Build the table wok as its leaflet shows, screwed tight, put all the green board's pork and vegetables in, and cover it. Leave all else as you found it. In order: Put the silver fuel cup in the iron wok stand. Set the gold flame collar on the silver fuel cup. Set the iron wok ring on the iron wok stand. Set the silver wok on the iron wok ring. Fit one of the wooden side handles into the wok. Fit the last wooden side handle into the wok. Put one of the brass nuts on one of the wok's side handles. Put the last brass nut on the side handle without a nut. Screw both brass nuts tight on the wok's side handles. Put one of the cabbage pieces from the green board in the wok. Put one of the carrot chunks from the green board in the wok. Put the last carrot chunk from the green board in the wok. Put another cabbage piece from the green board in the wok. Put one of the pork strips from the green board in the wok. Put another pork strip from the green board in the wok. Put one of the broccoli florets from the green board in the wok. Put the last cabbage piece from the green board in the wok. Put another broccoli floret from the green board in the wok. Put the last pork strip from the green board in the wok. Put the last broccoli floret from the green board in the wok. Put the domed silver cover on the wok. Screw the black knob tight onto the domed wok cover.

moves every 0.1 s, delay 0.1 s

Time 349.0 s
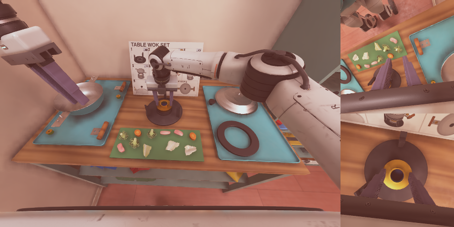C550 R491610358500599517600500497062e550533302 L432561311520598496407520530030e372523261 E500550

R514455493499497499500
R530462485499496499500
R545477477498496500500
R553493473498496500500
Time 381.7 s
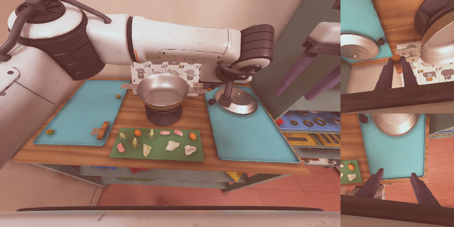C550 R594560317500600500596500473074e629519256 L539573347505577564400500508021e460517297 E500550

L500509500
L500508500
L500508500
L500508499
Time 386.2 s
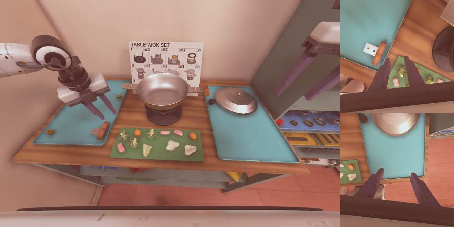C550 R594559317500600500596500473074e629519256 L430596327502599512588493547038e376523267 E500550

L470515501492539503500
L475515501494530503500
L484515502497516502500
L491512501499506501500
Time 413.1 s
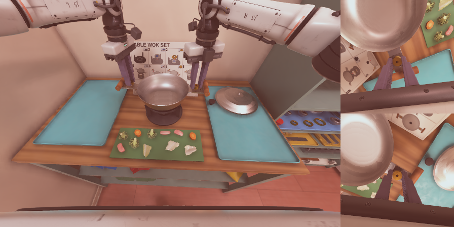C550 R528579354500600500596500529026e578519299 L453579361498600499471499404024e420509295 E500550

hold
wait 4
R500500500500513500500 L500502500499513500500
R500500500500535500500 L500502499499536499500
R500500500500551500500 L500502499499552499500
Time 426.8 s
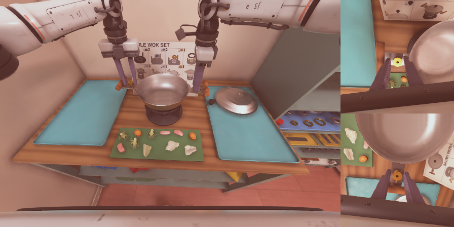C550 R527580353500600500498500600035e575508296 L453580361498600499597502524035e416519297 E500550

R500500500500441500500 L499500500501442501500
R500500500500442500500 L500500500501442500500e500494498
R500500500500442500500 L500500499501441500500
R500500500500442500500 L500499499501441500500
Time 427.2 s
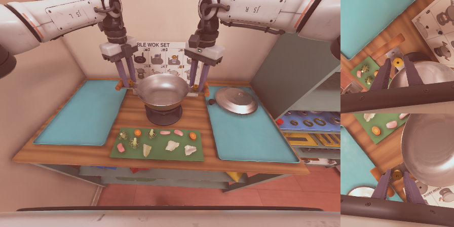C550 R527580354500600500429500570035e577511297 L452580361498600499553502585035e416518297 E500550

R500500500501441500500e503502500 L500500500501441500500
R500501500501441500500 L500500500501441501500
R500500500500442500500 L500500500501442501500
R500500500499442500500 L500500500501442501500
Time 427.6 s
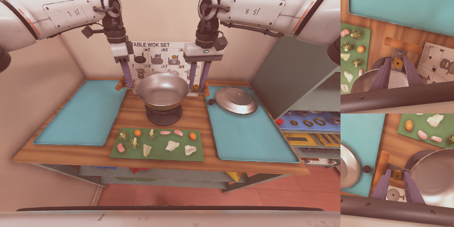C550 R527580354500600501402500479035e578513297 L452580361498600499457500590035e417516296 E500550

R500500500500442500500 L500500500501441500500
R500500500500441500500 L500500500501441500500
R501500500500441500500 L500500500501441501500
R500500500500442500500 L500500500501441501500e503493499
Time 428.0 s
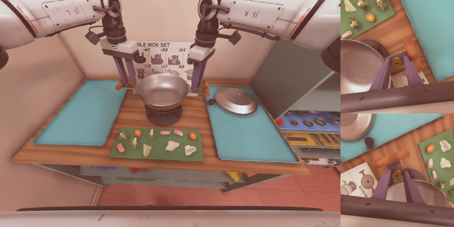C550 R527580353500600500444500417035e578516298 L452580361499600499406499535035e416515296 E500550

R500500500500442500500e500503501 L500500500501442501500
R499500500500441500500 L500500500501442501500
R500500500500441500500 L500500500501441501500
R500501500500442500500 L500500500501441501500
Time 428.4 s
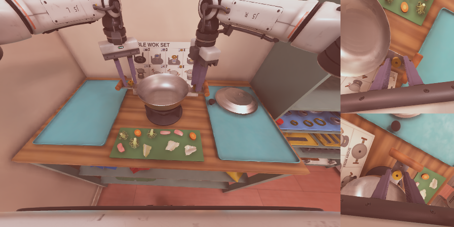C550 R527579354500600500539501408035e578517298 L452580361498600499419498441035e418512296 E500550

R500500500500442500500 L500500500501442501500
R500500500500442499500 L500500500501442501500
R500500500500441500500e498499501 L500500500501441501500
R500500500500441500500 L500500500501441500500
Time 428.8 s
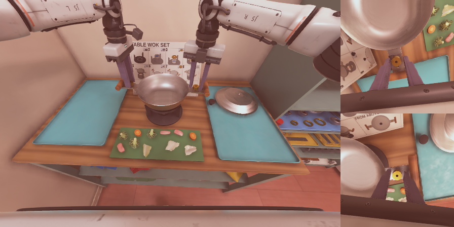C550 R528580354500600500596500471035e579520299 L452580361498600499494499400035e418511295 E500550

R500500500500443500500 L500500500501443500500
R500500500500461500500 L500500500501461501500
R500500500 L500500500500484501500
hold
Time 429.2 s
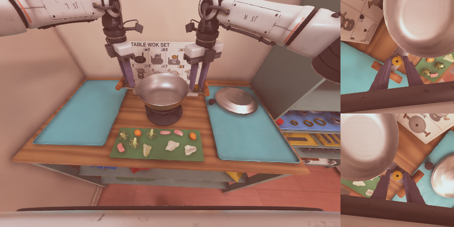C550 R527579354499600500589500546035e579520299 L452580361498600499565501424035e419509295 E500550

R500500500500500499500
hold
R500500500500500500500
R500500500500500500465 L500500500500500500466
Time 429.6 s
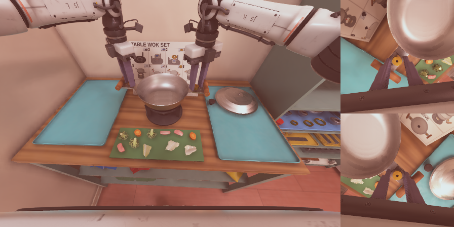C550 R528579354500600500588500548035e578520299 L452580361498600499567501426035e419509295 E500550

hold
L500500500
hold
hold
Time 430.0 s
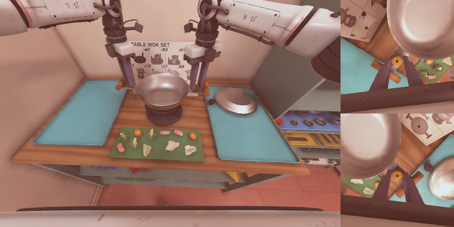C550 R528579354500600500588500548025e578520299 L452580361498600499568501426035e419509295 E500550

hold
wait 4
R500500500500502500500 L500500500500502500500
R500500500500520500500 L500500500500520499500
R500500500500543500500 L500500500499543499500
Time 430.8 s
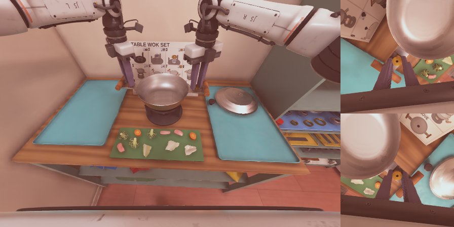C550 R528579354500600500590500543025e578520299 L452580361498600499564500423025e419509295 E500550

R500500500500555500500 L500500501499556499500
R500500500500558500500 L501500500499559499500e500502502
R500500500500559500500 L501500500499559499500
R500500500500559500500 L501500500498559499500
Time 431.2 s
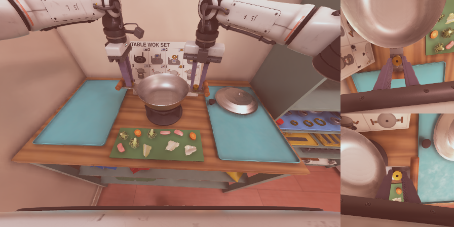C550 R528580354500600500593500464025e578519299 L452580361498600500487499401025e418511295 E500550

R500500500500558500500 L501500499498559499500
R500500500500558500500 L501500499498558499500
R500500500500559500500e500493498 L501500499498558500500
R500500499500559500500 L501500499498559500500
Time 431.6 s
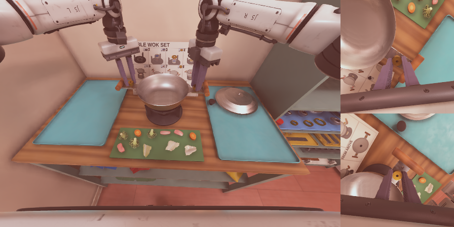C550 R528580354500600500532500405025e578518298 L453580362498600499415498447025e418513296 E500550

R500500499500558500500 L501500499499559500500
R500500499500558500500 L500500499498559499500
R500500499500559499500 L500500498498559499500
R500500499500559499500 L500500498499559500500
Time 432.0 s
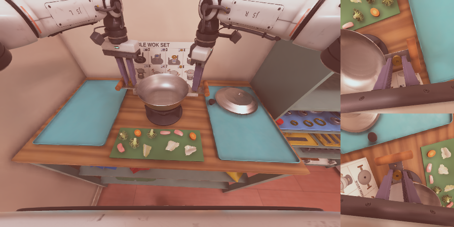C550 R527580354500600500447500415025e578516298 L453580362498600499405499532025e418515296 E500550

R500500499500558500500 L499500498499559500500
R500500499500558500500 L499500498498558499500
R500500499500559500500e498492498 L498500498498558499500e499501500
R500500499500559500500 L498500499499559500500
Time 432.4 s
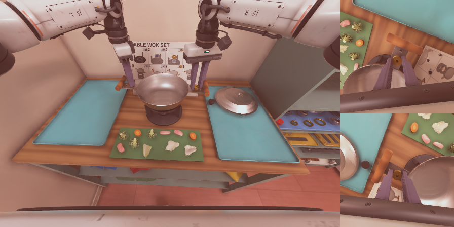C550 R527580354500600500401500486025e577514297 L453580361499600499464500593025e417517297 E500550

R500500499500558500500 L498500499499559500500
R500500499499558500500 L498500499499558500500
R500500499499559500500 L497501499498558500500
R500500500500559500500 L497501499498559500500
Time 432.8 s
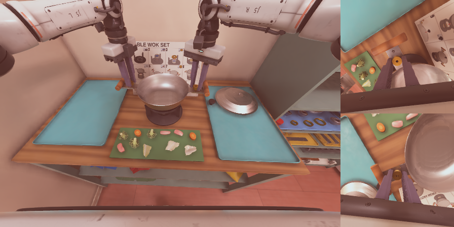C550 R528580354500600500426500568025e577511297 L453580361499600500550501587025e416518297 E500550

R500500500500558500500 L497501500499559500500
R500500500500558500500e496491498 L498501500499559500500
R500500500500559500500 L498501500499558500500
R500500500500557499500 L498501500499557500500
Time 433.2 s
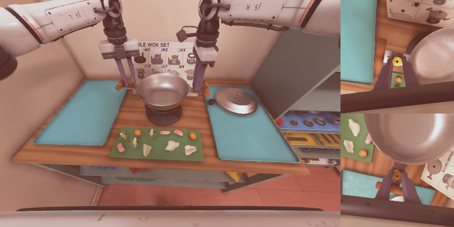C550 R528580354499600500505500600025e576508296 L453580361499600499599501516025e416519297 E500550

R500500500500539500500 L498501500499539500500
R500500500500516500500 L499501500500516500500
L499501500500503501500
hold
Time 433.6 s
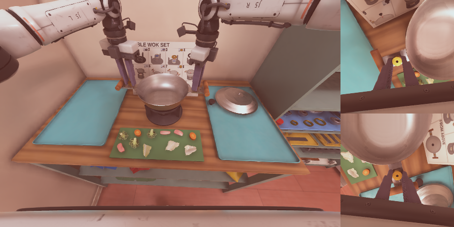C550 R527580354500600500549500587025e575506295 L453580361499600499596501470025e415520297 E500550

hold
R500500500500500500511 L499501500500499500511
hold
L499501500500500501500
hold
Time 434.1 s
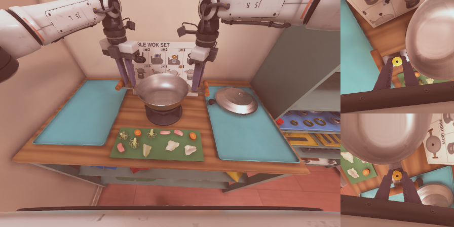C550 R528580354500600500550500587035e575506295 L453580361499600499596501471025e415520297 E500550

hold
hold
L501499500
hold
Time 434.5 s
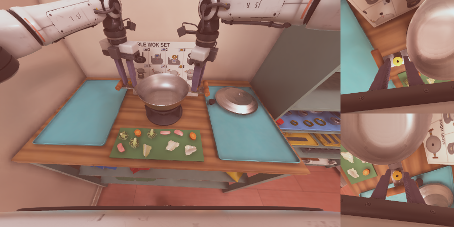C550 R528580354500600500549500587036e575506295 L452580361498600499596502471036e416520297 E500550

R500500500500491500500 L500499500500491500500e501497500
R500500500500468500500 L500500500500468500500
R500501500500449500500 L500500501501449500500
R500501500500443500500 L500500501501442501500
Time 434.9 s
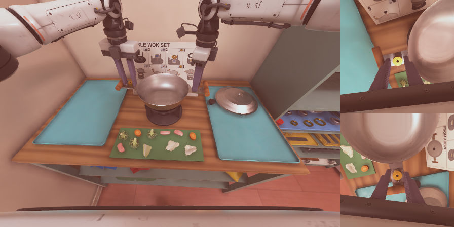C550 R528580354500600500530500595036e575507295 L453580361498600499600502492036e416520297 E500550

R500500500500442500500 L500500500501442501500
R500500500500441500500 L500500499501442500500e500495500
R500500500500441500500 L500500500501441500500
R500500500500442500500 L500500501501441501500
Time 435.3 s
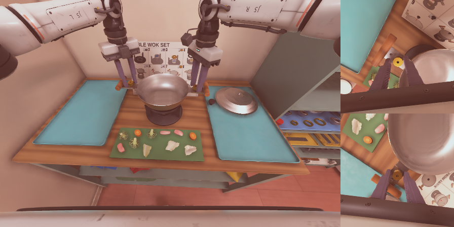C550 R528580354500600500446500584036e577510296 L453580361498600499571502571036e416518297 E500550

R500500500500442500500 L500500501501441501500
R500500500500441500500 L500500500502442501500
R500500500501441500500e501502501 L500500500502442500500
R500500500500442500500 L500500500501441500500
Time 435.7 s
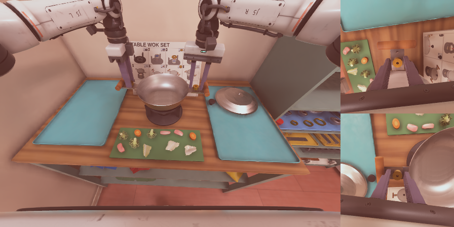C550 R528580354500600500403500523036e577513297 L452580361498600499501501600036e416517297 E500550

R500500500500442500500 L500500500501441500500e502494500
R500501500500441500500 L500500500501442501500
R500500500500441500500 L501500500501442501500
R500500500500442500500 L500500499501441501500
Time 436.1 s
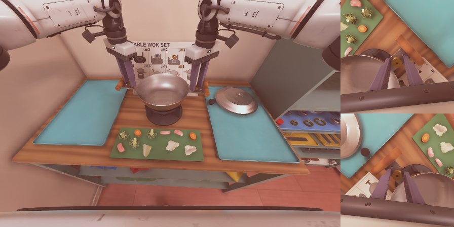C550 R528580354500600500428500431036e578515298 L452580361498600499417499556036e417515296 E500550

R500500500500442500500 L500500500501441500500
R500500500500441500500 L500500500501441500500
R500500500500441500500 L500500500501441501500
R500500500500442500500 L500500500501442501500
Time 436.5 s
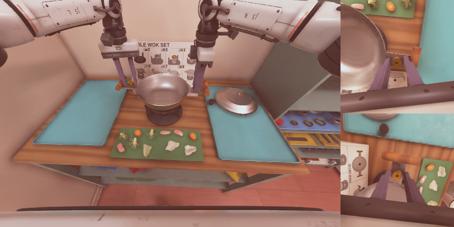C550 R528580354500600500507500400036e578517298 L453580361499600499404498471036e417514296 E500550

R500500500500442500500e499501500 L500500500501442501500e502492498
R500500500500441500500 L500500500501441501500
R500500500500441500500 L500499500501441501500
R500500500500442500500 L500500500501442501500
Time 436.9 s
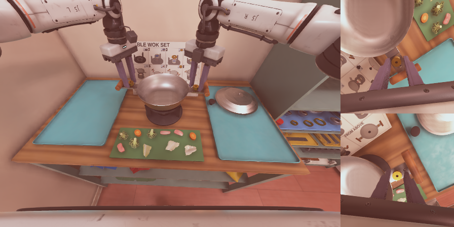C550 R528580354500600500581501442036e579518298 L453580361498600499462498408036e418511296 E500550

R500500500500442499500 L500500500501442500500
R500500500500442499500 L500500500501441501500
R500500500500450500500 L500500500501450501500
R500500500500473500500 L500500500500473500500
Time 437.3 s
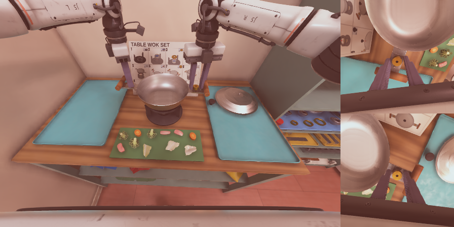C550 R528580354500600500597500525036e579520299 L453580361498600499547500412036e419510295 E500550

R500501500500492500500
hold
R500500500
hold
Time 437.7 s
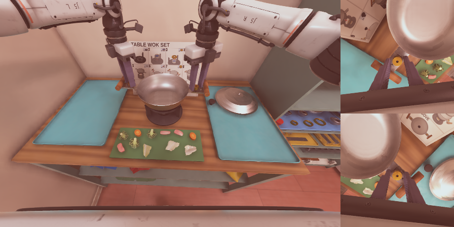C550 R528580354500600500588500548036e579521299 L453580361498600499567500425036e419509295 E500550

hold
R500500500500500500465 L500500500500500500465
hold
hold
hold
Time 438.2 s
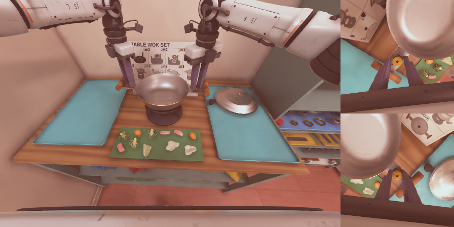C550 R528580354500600500588500548026e579521299 L452580361498600499567500425036e419509295 E500550

hold
hold
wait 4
R500500500500510500500 L500500500500509500500
R500500500500532500500 L500500500500532500500
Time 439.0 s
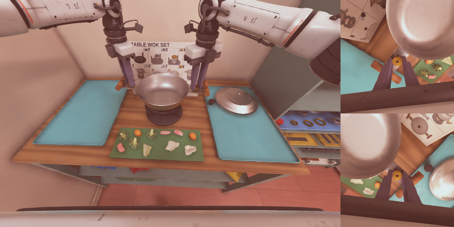C550 R528580354500600500589500547025e579521299 L453580361498600499565500424025e419509295 E500550

R500500500500550500500e500495499 L500500500500551500500
R500500500500557500500 L500500500499557499500
R500500500500559500500 L500500500499558499500
R500500500500559500500 L501500500498559499500
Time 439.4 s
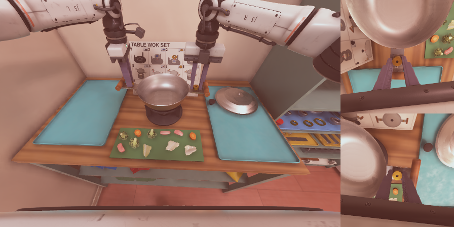C550 R528580354500600500597500475025e579520298 L452580361498600499498499400025e418511295 E500550

R501500500500558500500 L501501500498559500500
R501500500500558500500 L501501499498558499500
R501500500500559500500e499494499 L501501499498558499500e500502500
R501500499500559500500 L500501499498559500500
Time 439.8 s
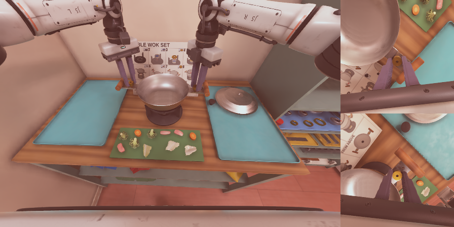C550 R528580354500600500542500409025e579519298 L453580361498600499422498438025e418514296 E500550

R501500499500559500500 L500501499499559500500
R501500499500558500500 L500501498499559500500
R501500499500558500500 L500501498498558500500
R501500499500559500500 L500501498498558500500
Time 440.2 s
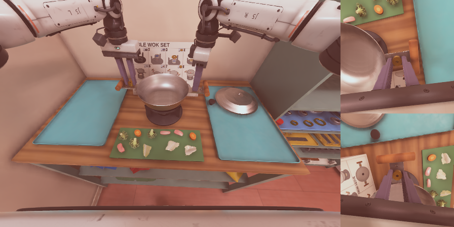C550 R528580354500600500467500405025e578516298 L453580362498600500401498511025e417515296 E500550

R501500499500559500500e499492498 L499501498498559500500
R500500499499559500500 L499501498498559499500
R500500499499558500500 L499501498498558499500
R500500499500558500500 L498501499498558500500
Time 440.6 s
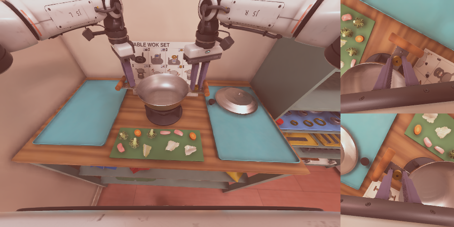C550 R527580354500600500403500476025e578514297 L453580361499600500455500589025e417517297 E500550

R500500499500559500500 L498501499498559500500
R500500499500559500500 L498500499498559500500
R500500499500558500500 L498500499498558500500e501500500
R500500499499558500500 L498500499498558500500
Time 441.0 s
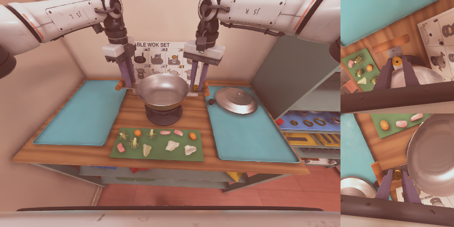C550 R528580354500600500420500559025e577512297 L453580361499600499540501592025e416518297 E500550

R500500499499559500500 L498501500499558500500
R500500499500559500500e496491498 L498501500499558500500
R500500500500558500500 L498501500499559500500
R500500500500558500500 L498501500499559500500
